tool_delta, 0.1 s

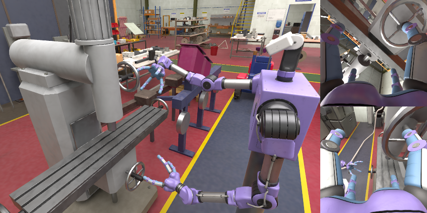R -87 412 1242, -43 31 -84, -54 66 52, 195, tips 0 -110 179, 109 0 179, 0 109 179, -109 0 179. L -30 929 917, -70 -5 72, -11 99 -4, 195, tips 0 110 178, 110 0 179, 0 -110 179, -110 0 179. Camera 1679, -1 44 90, 100 2 0

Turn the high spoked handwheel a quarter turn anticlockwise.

R501505535499500498500m500500500r500500500 Lt500500500
